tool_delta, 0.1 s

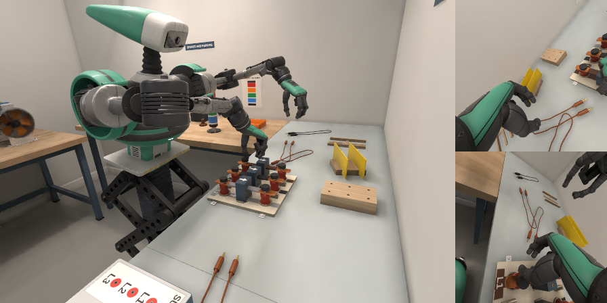R 74 347 846, -4 100 -4, 86 6 51, 29, tips 26 28 124, 23 72 125, 7 72 126, -10 40 66, -22 39 59. L 251 224 963, 0 100 0, -66 0 75, 33, tips 15 -23 124, 24 -71 126, 6 -71 125, -10 -40 66, -21 -39 60. Base. Camera 1216, -2 36 93, 100 6 0

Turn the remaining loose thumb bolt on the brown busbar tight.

R487487503500500500503t486497500m500500500r500500500l501500500 L501499500500500500501t500500500i500500500m500500500l501500500
